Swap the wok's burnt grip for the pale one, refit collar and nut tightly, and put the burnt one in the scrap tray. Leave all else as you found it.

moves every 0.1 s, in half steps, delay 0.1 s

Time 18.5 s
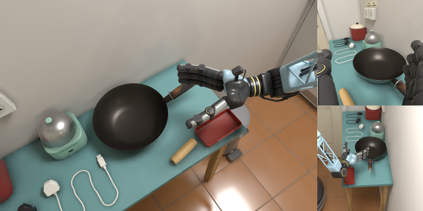C560 R513665351401507490491508599152t500408676i530590678m500590678r470590678e591560300

hold
B505500495
B518500484
B533499472
R503504505 B541499465
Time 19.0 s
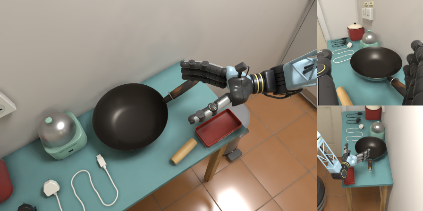C560 R517665356400507493494507600152t500408676i530590678m500590678r470590678e593560302

B537499468
R501498498 B525499479
hold
R497498497
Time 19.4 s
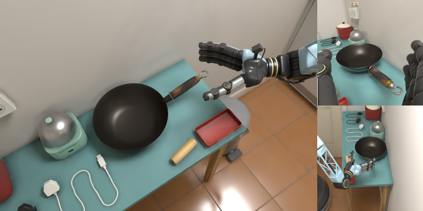C560 R530665373400507501501508600152t500408676i530590678m500590678r470590678e601561314

R497498497
hold
hold
hold
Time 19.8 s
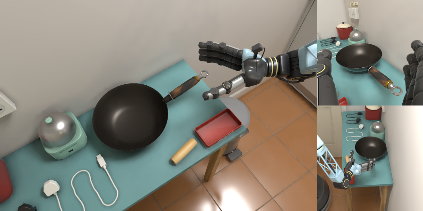C560 R529665373400507501501508600152t500408676i530590678m500590678r470590678e601560314

R519514522495498496500t500501500i500499500m500499500r500499500
R539528547488494492500t500505500i500495500m500495500r500495500
R551536561479490486500t500508500i500492500m500492500r500492500
R549534560476488483500t500510500i500490500m500490500r500490500
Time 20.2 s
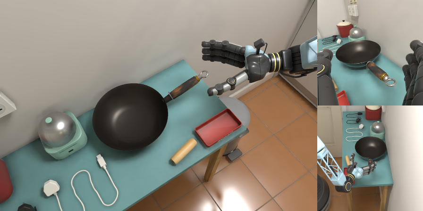C560 R536670381401512496498516599149t500412676i530585679m500585679r470585679e602566318

R543530554474488482500t500510499i500490499m500490499r500490499
R538528549474488482500t500509499i500490499m500490499r500490499
R533524543475488480500t500507500i500490500m500490500r500490500
R527520537475488480500t500506500i500489500m500489500r500489500
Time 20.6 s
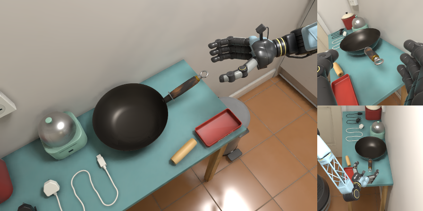C560 R543675390404521485493533594128t500422676i530574678m500574678r470574678e600573323

R524518532476490483500t500506500i500489500m500489500r500489500
R522516531477490485500t500507500i500488500m500488500r500488500
R521516527477490485500t500508499i500488500m500488500r500488500
R516516523477490485500t500509499i500488500m500488500r500488500
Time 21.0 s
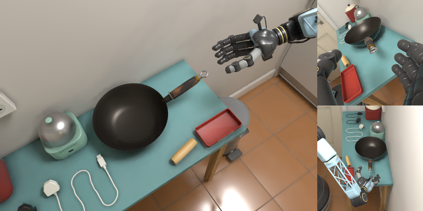C560 R550680397409530471490552585105t500430676i530559678m500559678r470559678e595584330

R509516519479490486500t500509500i500488500m500488500r500488500
R504516516483490487500t500509500i500488500m500488500r500488500
R491518508486492490500t500510500i500488500m500488500r500488500
R485514500492496493500t500511500i500488500m500488500r500488500
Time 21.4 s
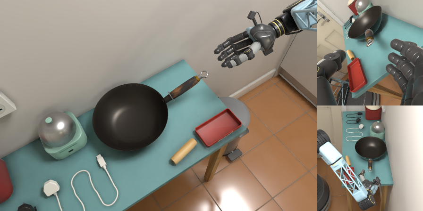C560 R551683400414534461490563577084t500439676i530547678m500547678r470547678e592591334

R478514491495498496500t500511500i500488500m500488500r500488500
R476512491496500499500t500510500i500489500m500489500r500489500e478500504
R481508493489504495500t500511500i500495500m500495500r500495500e480498505
R493502496480508490500t500512500i500496500m500496500r500496500
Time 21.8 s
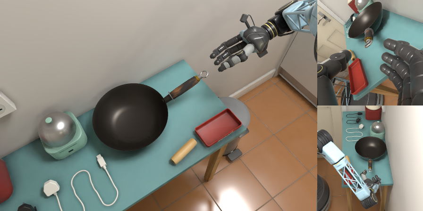C560 R547686399415534459491567574059t500450676i530533678m500533678r470533678e588594336

R501498498476508489500t500512500
R500500500476510489500t500512500
R498502501477510487500t500503500i500497500m500497500r500497500
R500498500475510486500t500510498i500494499m500494499r500494499
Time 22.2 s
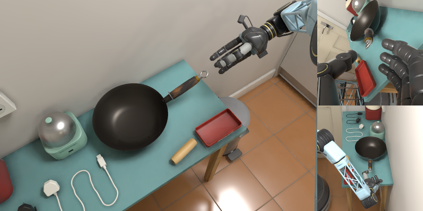C560 R546686398416534459503580560043t500463676i530531678m500531678r470531678e586593336

R500500500475510486500t500502500i500500501m500500501r500500501
R500500500474510488500t500503499i500501500m500501500r500501500
R501500498476510489500t500501500i500503500m500503500r500503500
R500500500478510489500
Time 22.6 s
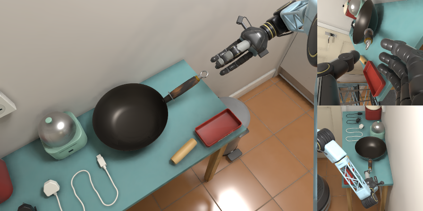C560 R546686399416534458513588546039t500467675i530529678m500529678r470529678e584593336

R500500500480508490500i500501500m500501500r500501500
R500500500482508491500
R500500500484506491500
R501498498483506493500
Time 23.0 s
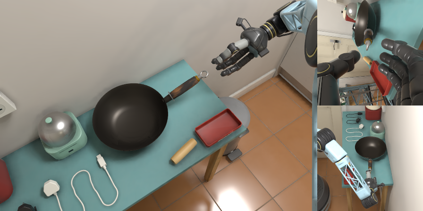C560 R546686399416535459523592530039t500467675i530530678m500530678r470530678e583593337

R500500500485506494500
R500500500489506495500
R500500500491504495500
R500500500491504495500
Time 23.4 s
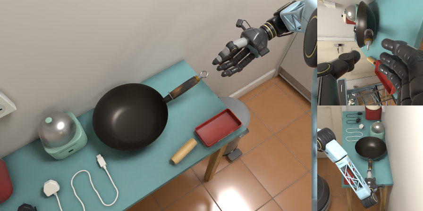C560 R546686398416534459528594521039t500467675i530530678m500530678r470530678e582593337

R500500500493502496500
R500498500494502498500
hold
R500500500498502499500
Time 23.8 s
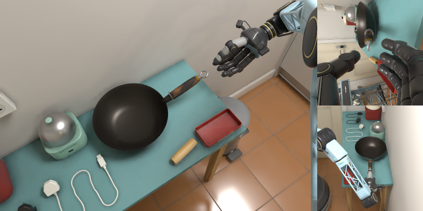C560 R546686399416534459530594516039t500467675i530530678m500530678r470530678e582594337

hold
hold
hold
R479506488i500498500m500498500r500498500
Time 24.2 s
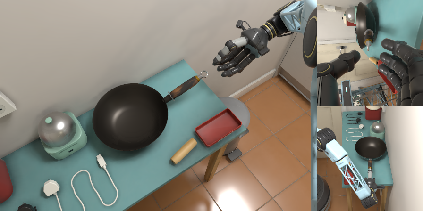C560 R546686399415534459530594515039t500467675i530530678m500530678r470530678e582593337

R457510475498500499500t500504501i500495500m500495500r500495500e470480495
R450512471t500507501
R457514475499500498500t500509500i500495500m500495500r500495500
R464514481t500505500i500495500m500495500r500495500
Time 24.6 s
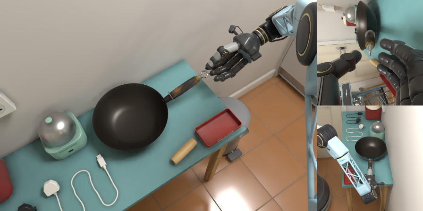C560 R537688393415534459531594514029t500473676i530526678m500526678r470526678e577590336

R465510484t500505500i500495500m500495500r500495500
R478506489t500503500i500499500m500499500r500499500
Rt500509497i500496499m500496499r500496499
Rt500501500i500499500m500499500r500499500
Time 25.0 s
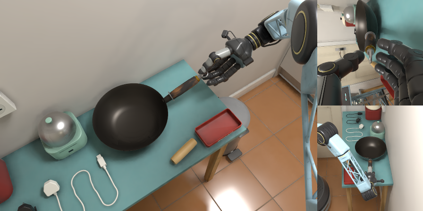C560 R533690391416534459531594514022t500477676i530522678m500522678r470522678e574589336

Rt500505498i500497499m500497499r500497499
Rt500499501i500500501m500500501r500500501
Rt500503501i500496500m500496500r500496500
R500498500502498501500
R500498500505498504500t500503501i500495500m500495500r500495500
R500500500505498504500t500501500i500499500m500499500r500499500
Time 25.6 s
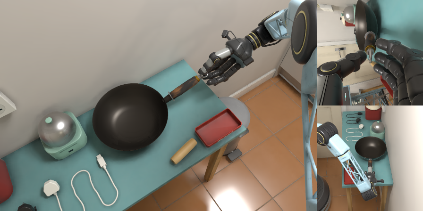C560 R533690391416534459531594515013t500481676i530518678m500518678r470518678e574588336

R502500501505498504500t500507497i500496499m500496499r500496499
R500500500509496505500t500501500i500498500m500498500r500498500
R500500500520492510500t500504499i500498500m500498500r500498500
R500500500535486516500t500498502i500500501m500500501r500500501
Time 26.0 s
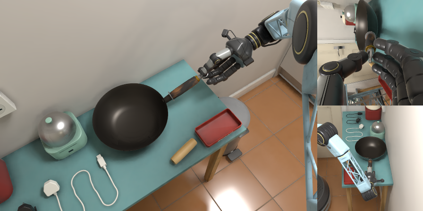C560 R533690391416534459527594522006t500485675i530515678m500515678r470515678e576589336

R502498499553478526500t500498501
R502498499570472533500e520496497
R500500500577470537500
R500500500577468537500
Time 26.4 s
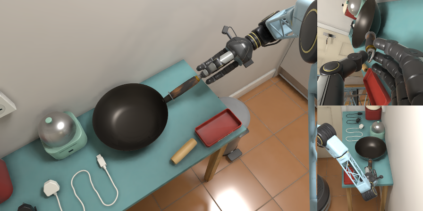C560 R533690391416534459503579561008t500484676i530515678m500515678r470515678e580588335

R502500501576468539500
R502500501576468539500
R500500500577470537500
R500500500577470537500m500498499e528502496
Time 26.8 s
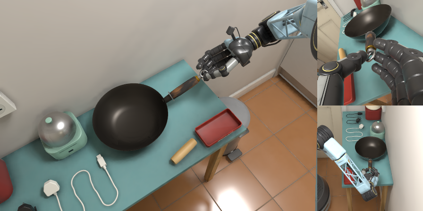C560 R533690391416534458469532589009t500483676i530515678m500516679r470515678e587589334

R500500500577468537500
R500500500576468539500t500501500
R500498500558476529500t500498500i500503500m500502500r500503500
R500498500524490511500t500493500i500507500m500507500r500507500
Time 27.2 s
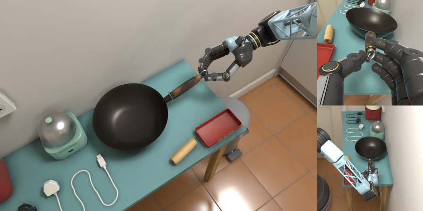C560 R533690391416534458450479584009t500483676i530515678m500515678r470515678e592590333

R499498502489504495500t500488499i500510500m500511499r500510500
R500498500465514484500t500486499i500511500m500515499r500511500
R500500500449522475500i500510500r500510500e472494504
R498500499435528466500t500494500m500506501
